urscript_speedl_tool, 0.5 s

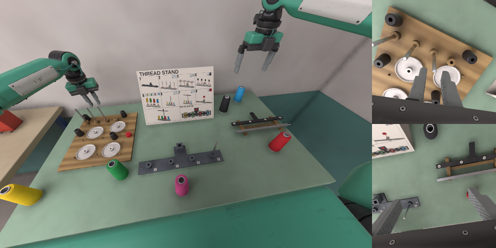R 261 220 500, 0 100 0, 99 0 16, 110. L -477 406 516, 0 100 1, 91 -1 42, 24. Base. Camera 1323, 0 74 67, 100 0 0

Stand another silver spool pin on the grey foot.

speedl(in_tool([0.000, 0.000, 0.000, 0.00, 0.00, 0.00]), a=5) # right
rq_move(0) # right
speedl(in_tool([-0.001, 0.000, 0.072, 0.00, 0.00, 0.00]), a=5) # left
rq_move(199) # left
set_base([0.000, 0.000, 0.000])
